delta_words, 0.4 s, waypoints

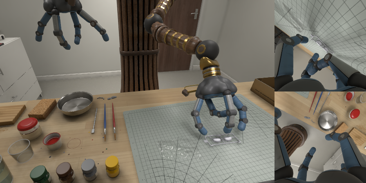R -260 162 623, 2 100 -2, -99 2 13, 195, tips 0 -141 158, 37 0 179, 0 140 161, -37 0 179. L 288 389 380, 9 72 -68, -10 69 72, 0, tips 0 -35 124, 67 0 179, 0 -20 179, -67 0 179. Camera 434, 0 54 84, 100 1 0

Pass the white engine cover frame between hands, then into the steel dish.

R right 0 tipaway 0t500500500i500500500m500500500r500500500 L left 1 down 22 away 1 tipaway 0t500501499i500500499m500500500r500500500
